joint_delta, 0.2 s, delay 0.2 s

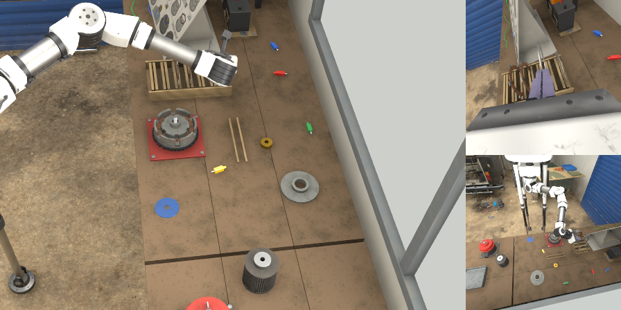R joints -53 99 114 70 125 95 -111, 806 409 957, -9 83 -55, 100 7 -6, 1. Torso joints 660. Base. Camera 758 -1023 2274, 6 63 -78, 100 -2 6

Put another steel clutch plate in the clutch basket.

R467595535727498532661499 B500500500
